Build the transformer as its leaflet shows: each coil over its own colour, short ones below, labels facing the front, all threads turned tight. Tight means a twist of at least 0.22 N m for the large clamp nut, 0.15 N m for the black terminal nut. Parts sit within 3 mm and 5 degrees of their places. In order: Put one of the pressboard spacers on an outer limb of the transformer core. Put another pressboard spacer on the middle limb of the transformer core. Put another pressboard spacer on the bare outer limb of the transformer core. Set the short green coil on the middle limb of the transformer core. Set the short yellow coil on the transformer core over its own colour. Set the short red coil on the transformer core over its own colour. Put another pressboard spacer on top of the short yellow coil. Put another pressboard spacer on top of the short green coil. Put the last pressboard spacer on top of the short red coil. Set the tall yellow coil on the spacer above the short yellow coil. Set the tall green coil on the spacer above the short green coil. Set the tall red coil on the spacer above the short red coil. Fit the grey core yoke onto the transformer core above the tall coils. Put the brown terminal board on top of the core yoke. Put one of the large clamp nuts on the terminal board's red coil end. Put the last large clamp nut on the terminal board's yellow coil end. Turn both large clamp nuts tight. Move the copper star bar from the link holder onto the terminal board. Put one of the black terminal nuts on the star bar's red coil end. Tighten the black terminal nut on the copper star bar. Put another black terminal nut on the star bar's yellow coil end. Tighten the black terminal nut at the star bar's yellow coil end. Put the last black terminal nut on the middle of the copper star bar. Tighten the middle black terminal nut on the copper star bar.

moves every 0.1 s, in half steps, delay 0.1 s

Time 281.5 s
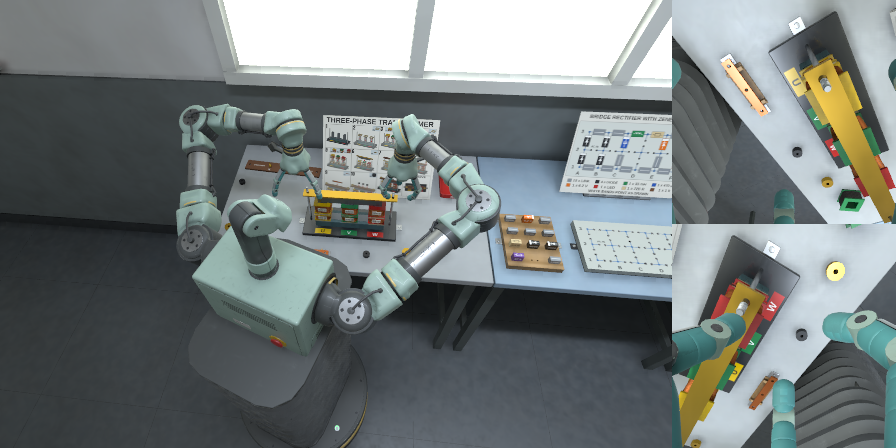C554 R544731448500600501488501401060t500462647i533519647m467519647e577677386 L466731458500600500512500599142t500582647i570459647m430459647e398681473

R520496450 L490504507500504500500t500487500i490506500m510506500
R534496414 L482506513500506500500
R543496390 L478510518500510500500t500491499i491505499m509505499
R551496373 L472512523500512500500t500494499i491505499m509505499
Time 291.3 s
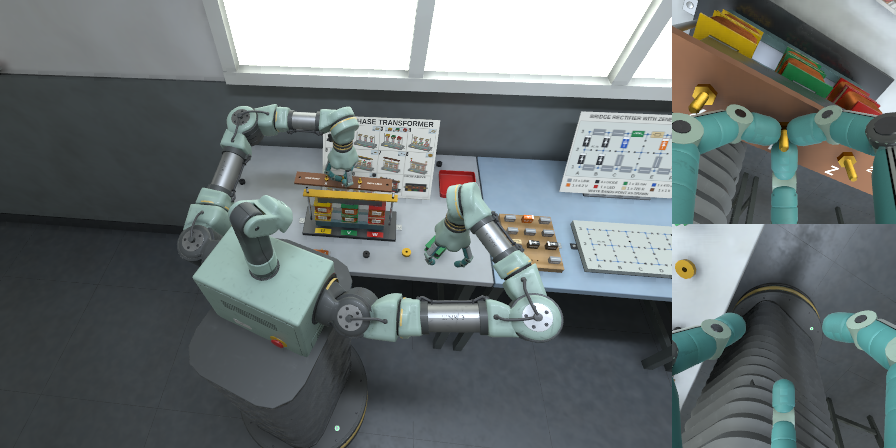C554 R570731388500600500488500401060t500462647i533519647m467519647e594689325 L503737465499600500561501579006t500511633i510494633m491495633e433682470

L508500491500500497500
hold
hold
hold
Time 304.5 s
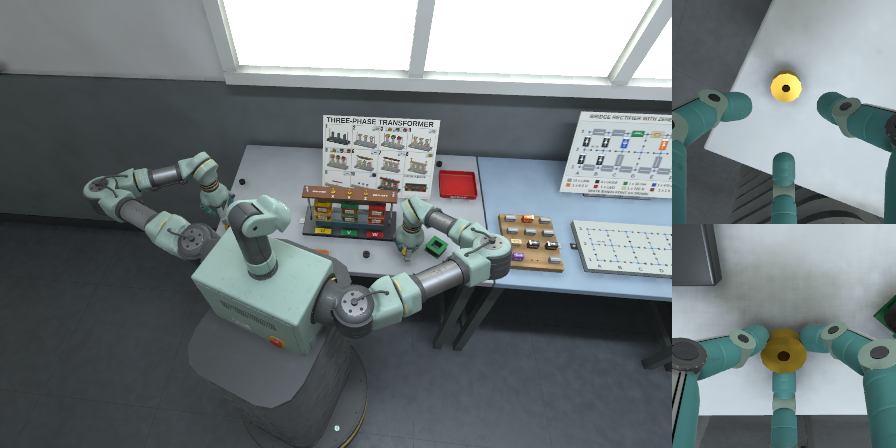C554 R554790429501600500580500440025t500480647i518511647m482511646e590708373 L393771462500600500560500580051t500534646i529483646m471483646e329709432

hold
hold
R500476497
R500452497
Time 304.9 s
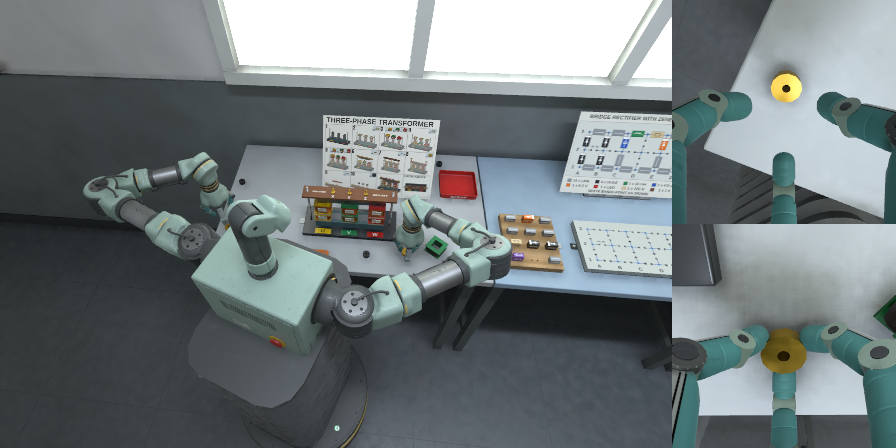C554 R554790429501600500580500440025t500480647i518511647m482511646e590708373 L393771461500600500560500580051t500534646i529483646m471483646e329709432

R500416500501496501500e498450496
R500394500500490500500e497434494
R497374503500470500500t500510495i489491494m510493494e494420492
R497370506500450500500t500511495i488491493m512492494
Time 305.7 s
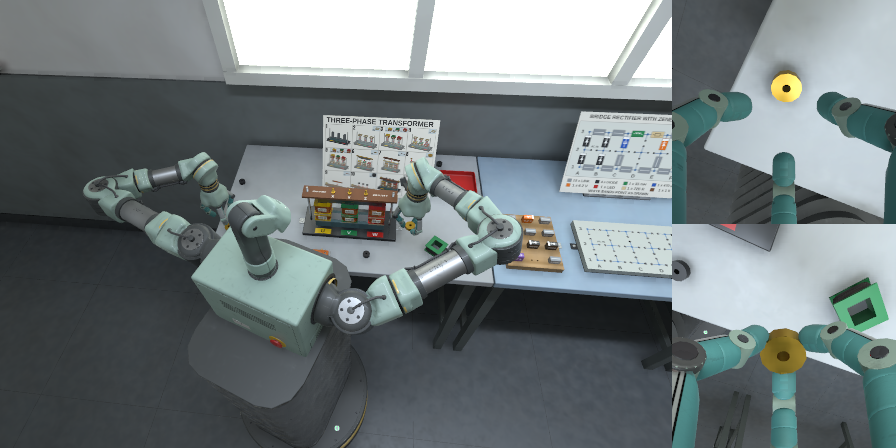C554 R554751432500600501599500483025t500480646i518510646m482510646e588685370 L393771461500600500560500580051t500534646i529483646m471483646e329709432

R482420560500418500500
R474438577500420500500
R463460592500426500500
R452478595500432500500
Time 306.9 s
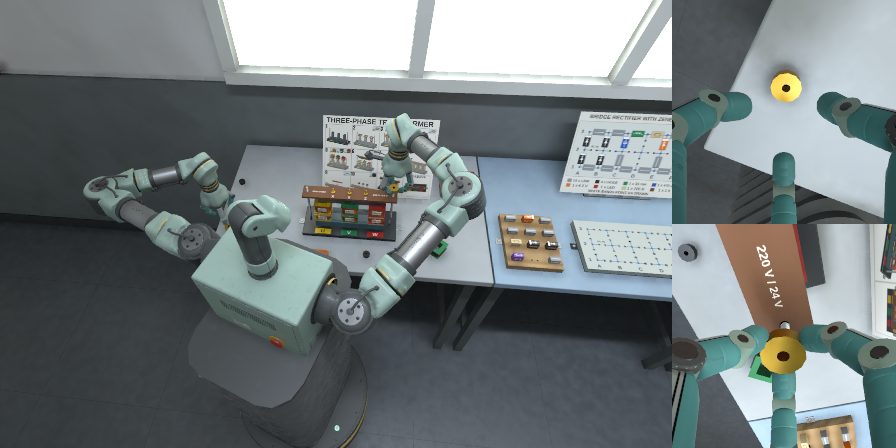C554 R542738458500600501579499562025t500480646i518510646m482510646e570674393 L393771461500600500560500580051t500534646i529483646m471483646e329709432

hold
R503498497
R504498496
hold
R503498497
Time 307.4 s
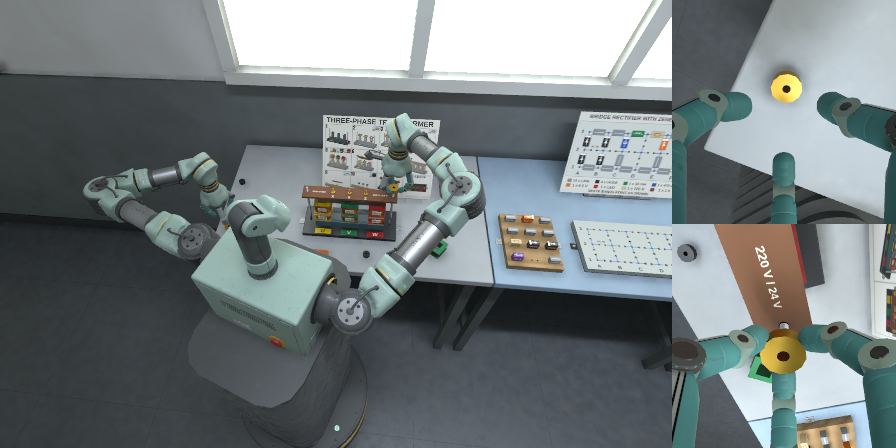C554 R542739458500600501579499562025t500480646i518510646m482510646e570674393 L393771462500600500560500580051t500534646i529483646m471483646e329709432

hold
hold
hold
R501500496502500504500
R503502497503500508500
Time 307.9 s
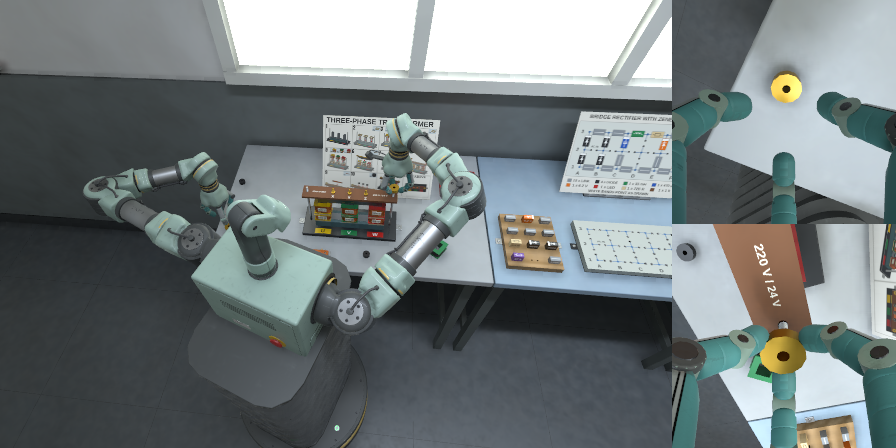C554 R542739459500600501579499562025t500480646i518510646m482510646e570675393 L393771462500600500560500580051t500534646i529483646m471483646e329709432

R503506497
R501506499
R500506497i487490493m512490494
R500504497
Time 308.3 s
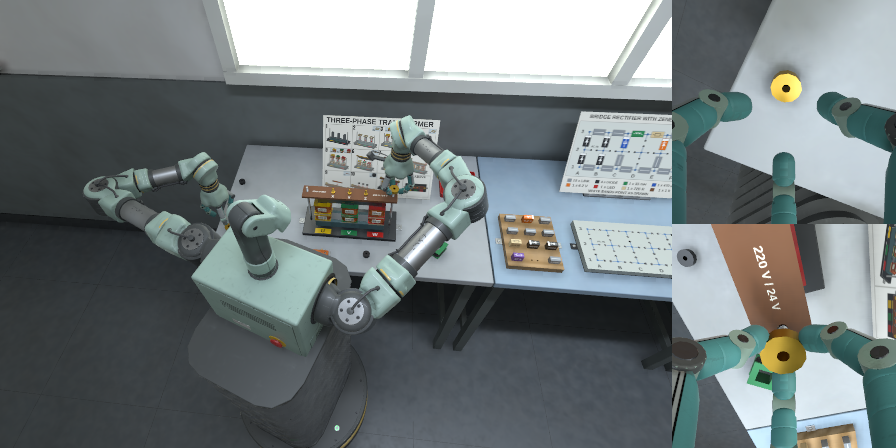C554 R542740459497600502579502562025t500480646i518510646m482510646e572676392 L393771461500600500560500580051t500534646i529483646m471483646e329709432

R501506496
R501506496
R503506497
R503504497
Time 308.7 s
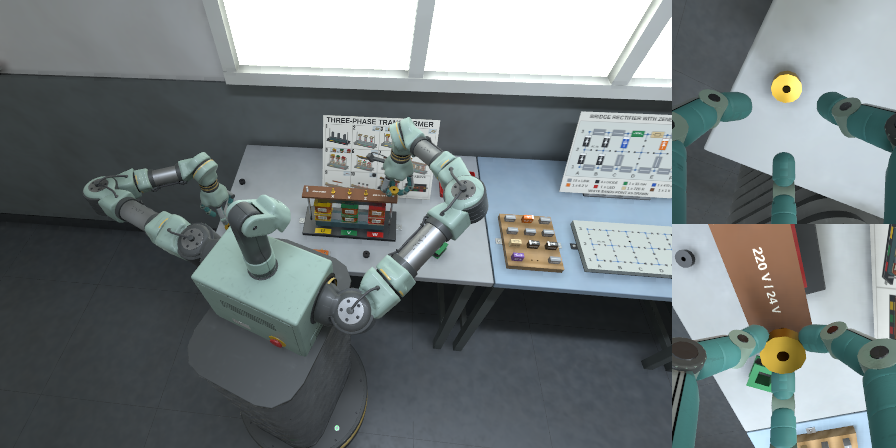C554 R542742459497600502579502562025t500480647i518510646m482510646e572677393 L393771462500600500560500580051t500534646i529483646m471483646e329709432

hold
hold
R500498497
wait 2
R500500497
R500504497
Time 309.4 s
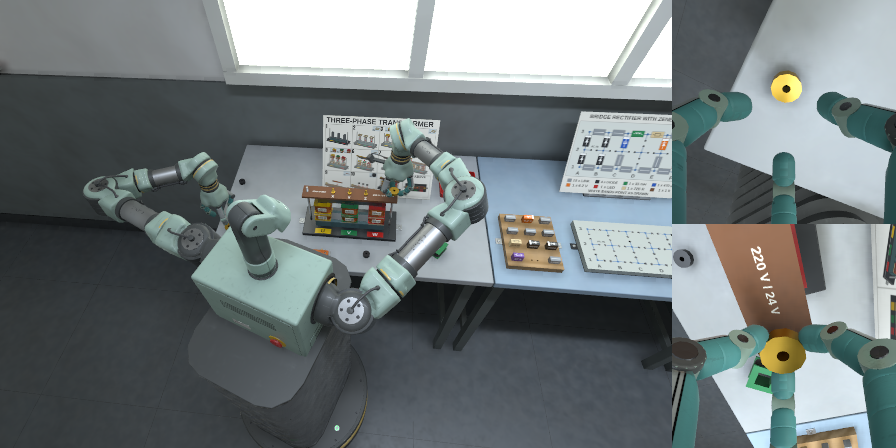C554 R542742459497600502579502562025t500480647i518510646m482510646e573678393 L393771462500600500560500580051t500534646i529483646m471483646e329709432

R500508497
R501510496t500510496i490492495m510493495
Rt500503499i497497499m503498499
Rt500499500i501500500m499500500
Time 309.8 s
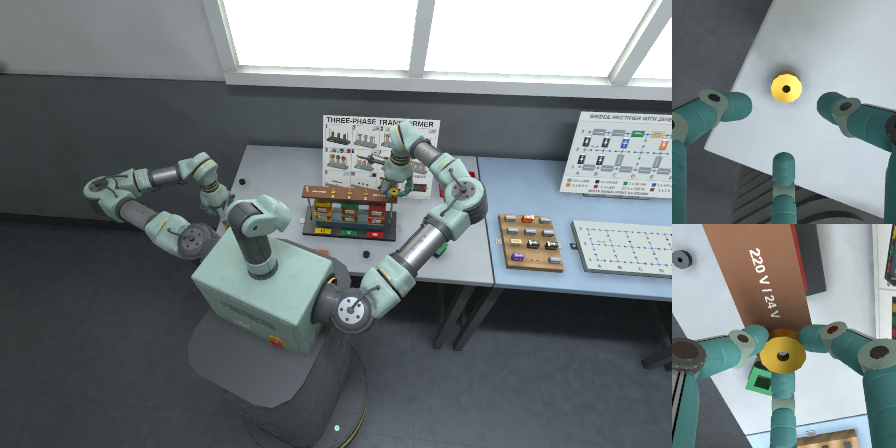C554 R542744459497600502579502562025t500479647i518510646m482510646e573679393 L393771462500600500560500580051t500534646i529483646m471483646e329709432

Rt500498500i502501500m498501500
Rt500497500i502502500m497502500
Rt500496500i503502500m496502500
R500498497t500494499i505503499m495503500
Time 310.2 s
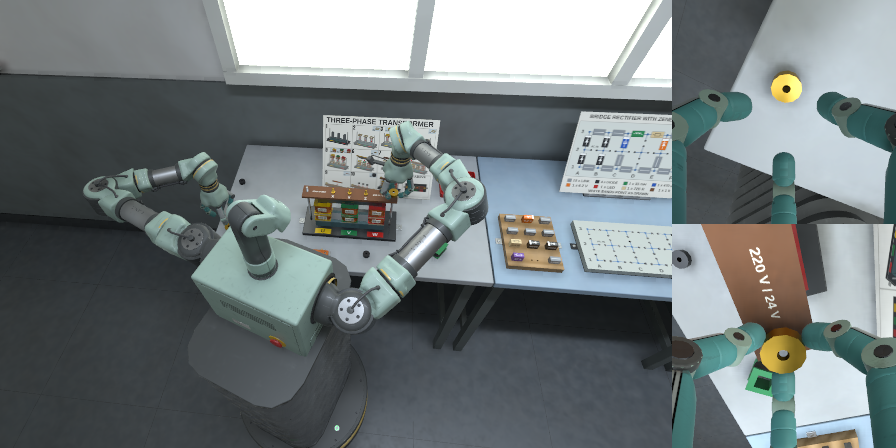C554 R542744458497600502579502562031t500476647i520512647m479511646e573679393 L393771462500600500560500580051t500534646i529483646m471483646e329709432

hold
Rt500497500i503502500
hold
hold
hold
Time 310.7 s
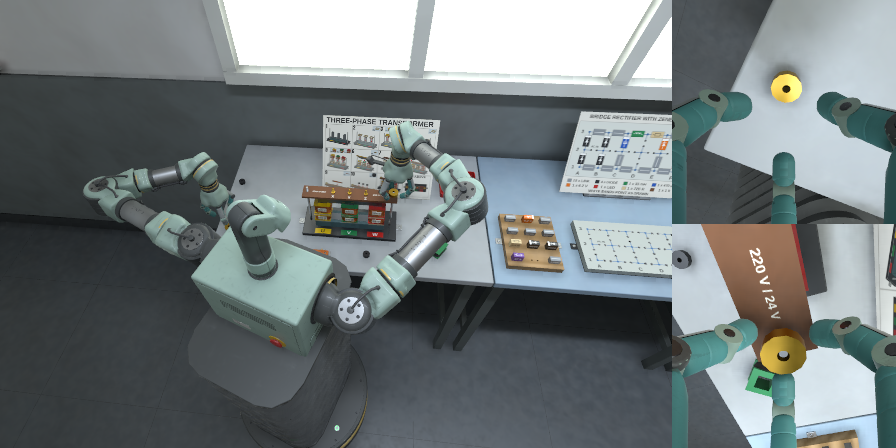C554 R542744459497600502579502562042t500471647i525515647m475514646e573679393 L393771462500600500560500580051t500534646i529483646m471483646e329709432

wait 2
R500484497500490497500 L501524499
R500470497498480496500t500498500i502501500m498502500 L504550498
R500460497498472496500 L503574497
R500462497498472496500t500499500 L503578497
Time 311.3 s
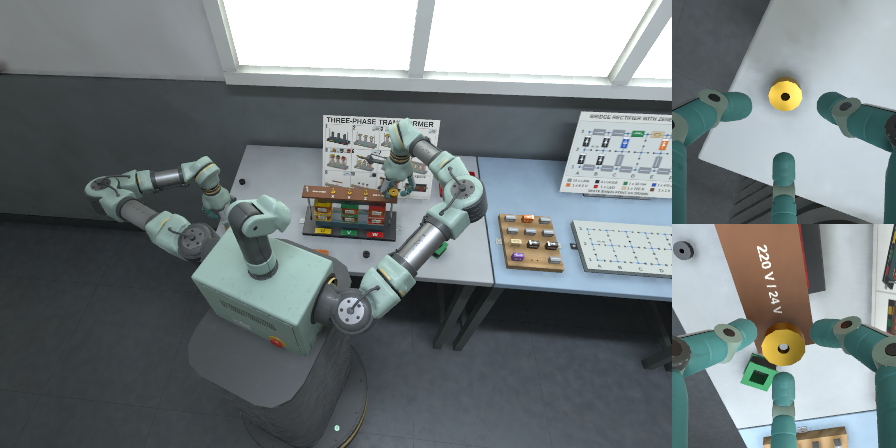C554 R542741459498600501573501568044t500470647i526515647m474515646e572677393 L393777462500600500560500580051t500534646i529483646m471483646e329710432

R500474497498482496500 L500564497
L501542499501500499500t500496500i497502500m503502500
L501520499t500489500i490505500m510506500
Lt500489500i490505500
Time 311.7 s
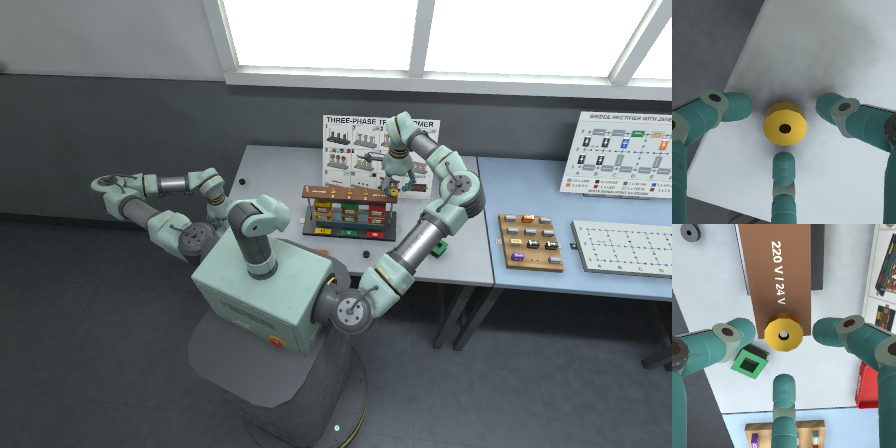C554 R542737459500600500566500575046t500469647i527516647m473516646e570674393 L393789462500600500560500580048t500532646i528484646m472484646e331711435

Lt500488500i490506500m510506500
Lt500498499i498502499m503502499
L500498497t500495498i493504497m507504497
Lt500491496i488507494m512507494
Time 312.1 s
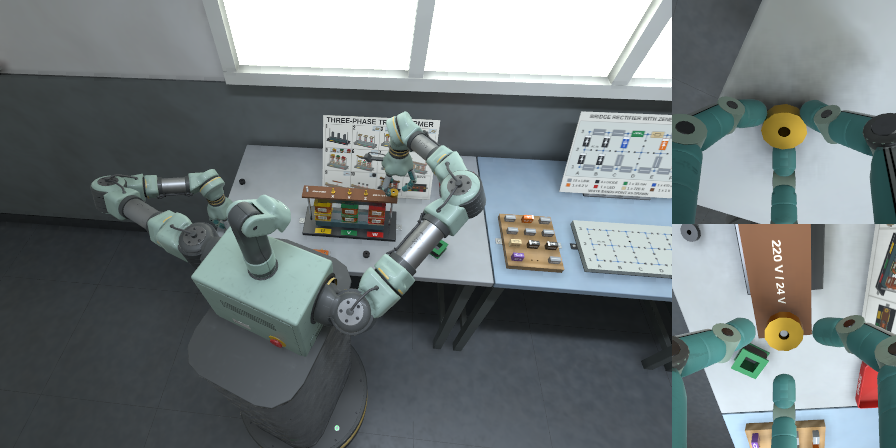C554 R542737458500600500566500575046t500469647i527516647m473516646e570674393 L393789462500600500560499580029t500522646i520489646m480489646e331711435

Lt500489495i486507493m514508493
hold
Lt500490496i488507494m512507494
hold
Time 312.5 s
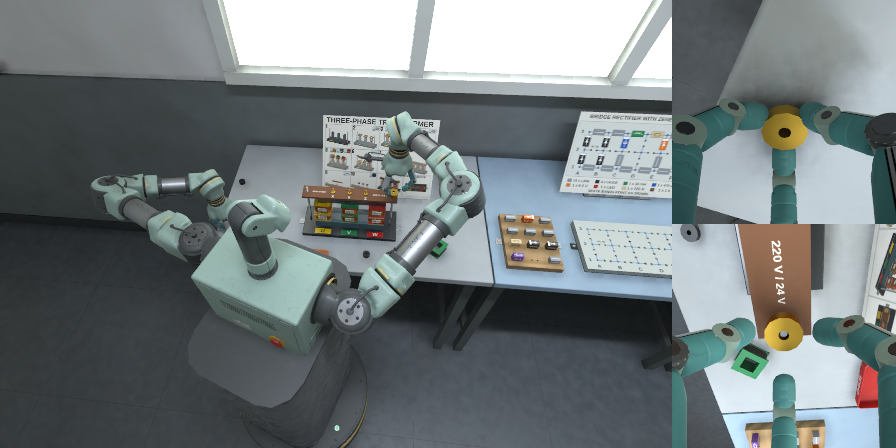C554 R542737459500600500566500575046t500469647i527516647m473516646e570674393 L393790462500600500560499580025t500520645i517489645m482489646e331711435

hold
hold
hold
L500476497500494500500
L503454497500488500500
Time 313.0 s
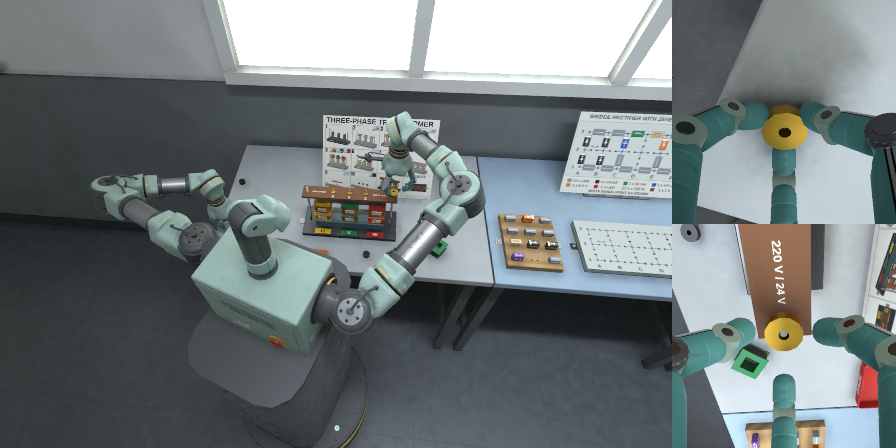C554 R542738459500600500566500575046t500469647i527516647m473516646e570674393 L393790462501600500560499580025t500520646i517489645m482489646e331711435

L507422498500476500500
L514400500500464500500
L526386502500448500500
L540384504500438500500e527468539
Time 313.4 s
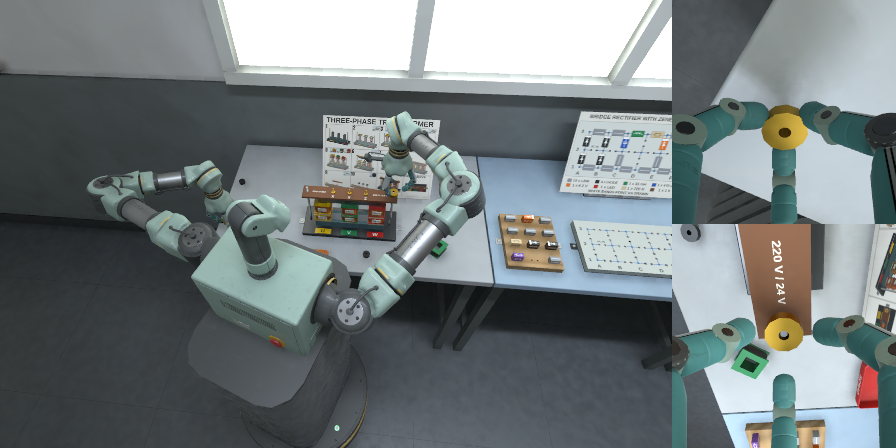C554 R542737458500600500566500575046t500469647i527516647m473516646e570674393 L394778462501600501548499588025t500520646i517489645m482489646e330710433

L558394508499430501500e543456560
L572406511499428501500e557444573
L584424513499424501500e570448580
L592438516500422500500e582450580
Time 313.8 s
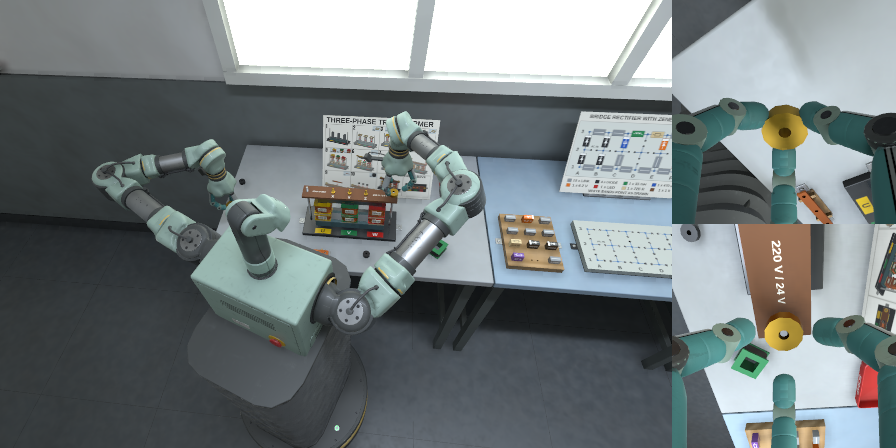C554 R542738458500600500566500575046t500469647i527516647m473516646e570674393 L404758464501600501508499600025t500520646i517489645m482489646e336702442

L599454514500420500500i489508495m512508494e592460581
L604464515500420500500e596466576
L605468514500420500500
L606470512501422499500
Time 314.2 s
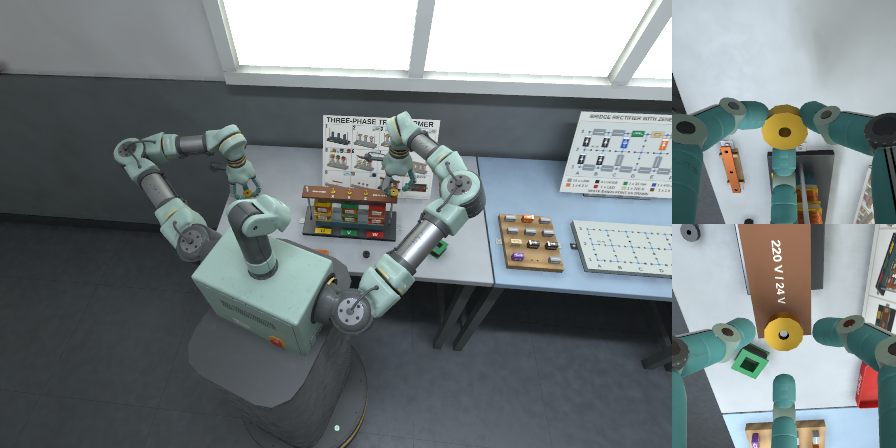C554 R542737459500600500566500575046t500469647i527516647m473516646e570673393 L421749467500600501458499591025t500521646i518490646m482490646e352694457

L609468509501422499500
L612464507501424499500
L615460501501426499500
L616458494501430499500
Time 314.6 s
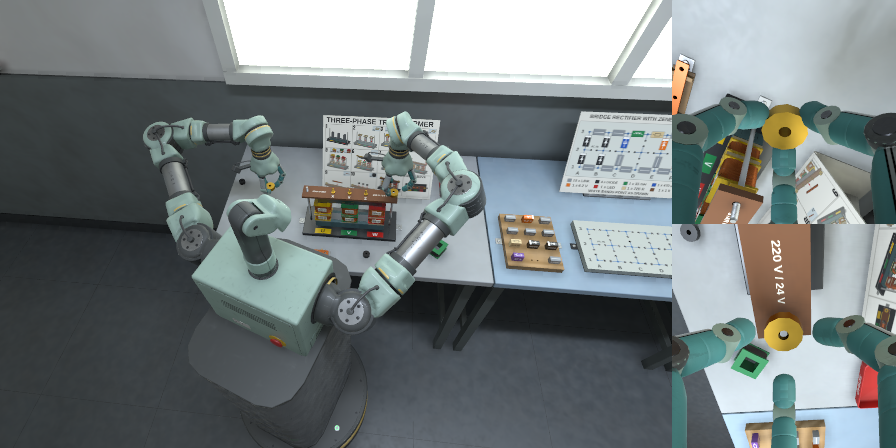C554 R542738459500600500566500575046t500469647i527516647m473516646e570673393 L442743470500600501420499559025t500521646i518490646m482490646e372690468

L614460487501438499500
L607466483500448500500
L583488485499464499500
L552510489500478497500
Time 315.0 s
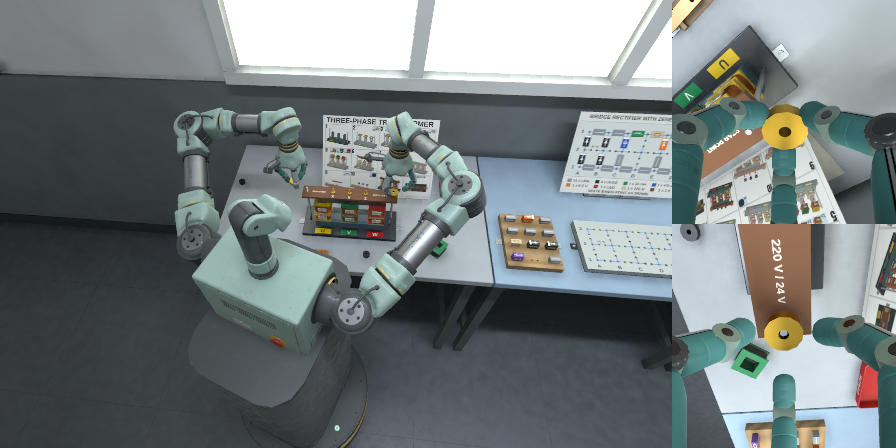C554 R542738458500600500566500575046t500469647i527516647m473516646e570673393 L463736468499600501403499522025t500521646i518490646m482490646e394686473

L522514494501490499500
L506506497501496499500
hold
hold
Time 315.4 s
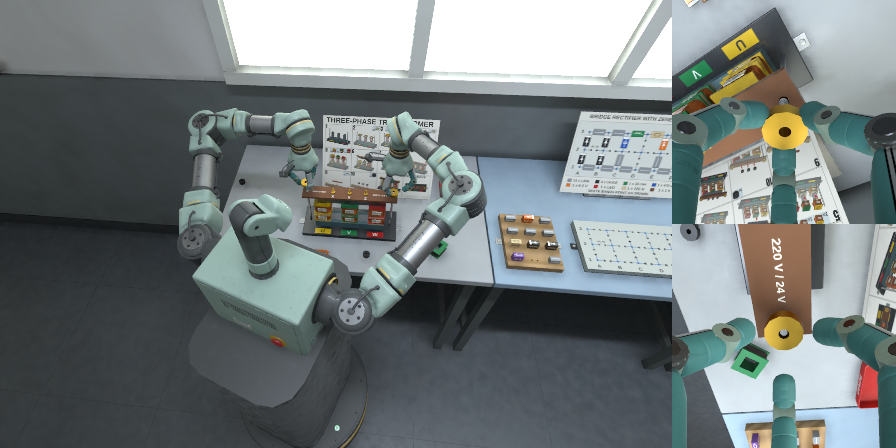C554 R542738458500600500566500575046t500469647i527516647m473516646e570673393 L470738467499600501401499512025t500521646i518490646m482490646e401688475

hold
L501500499499500501500
L501502499496500502500i489508494m511509494
L501506499
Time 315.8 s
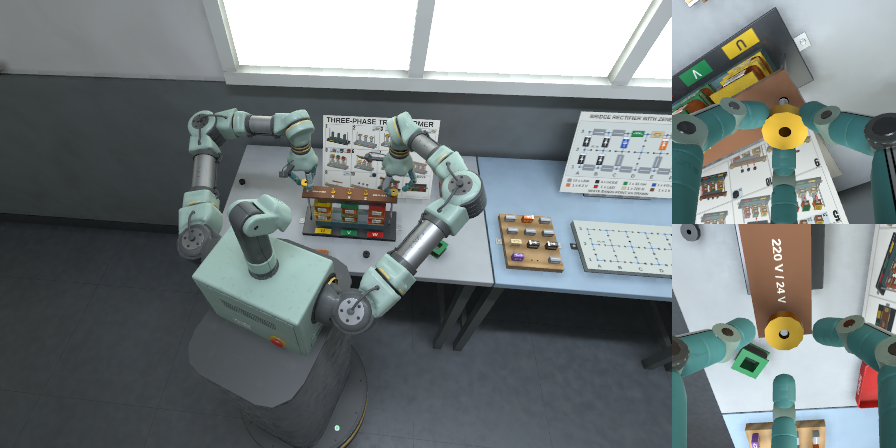C554 R542737458500600500566500575046t500469647i527516647m473516646e570673393 L470738467500600501401500512025t500521646i518490646m482490646e401688475

L500508497
L500508497
L500504497
L500504497
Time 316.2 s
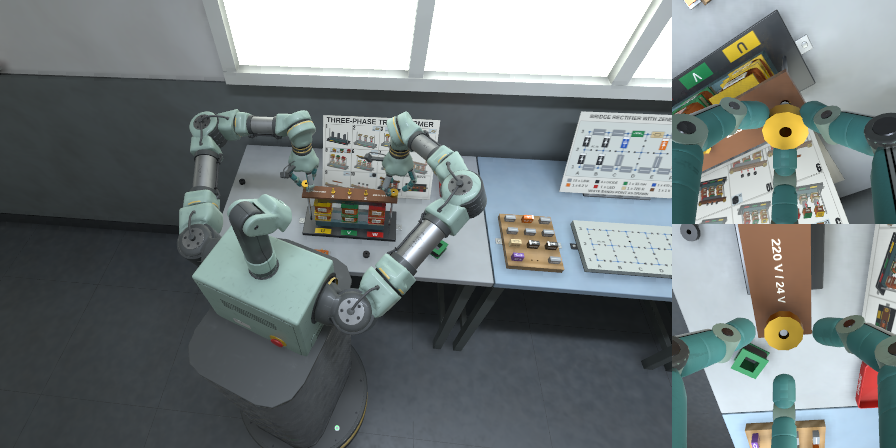C554 R542738458500600500566500575046t500469647i527516647m473516646e570673393 L471740467499600499401499512025t500521646i518490645m482490646e402689475

L500506497
L499506499
L499504499
hold
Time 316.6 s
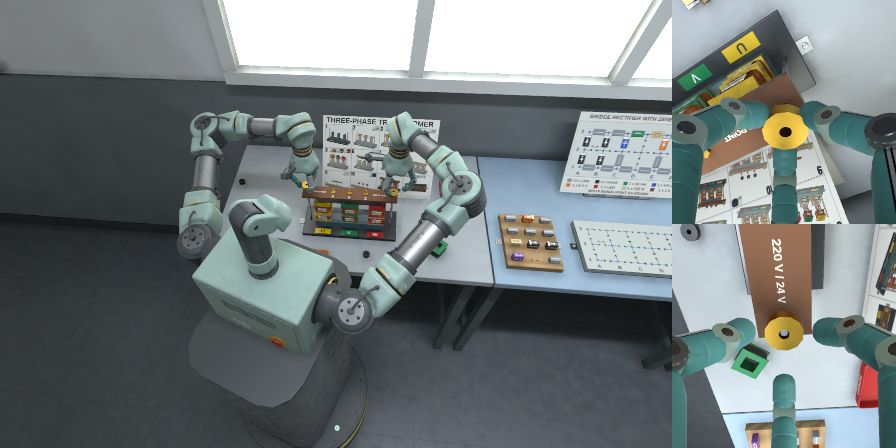C554 R542738458500600500566500575046t500469647i527516647m473516646e570673393 L471742467499600499401499512025t500521646i518490645m482490646e402690475

hold
hold
L500502497
L500506497
L500510497
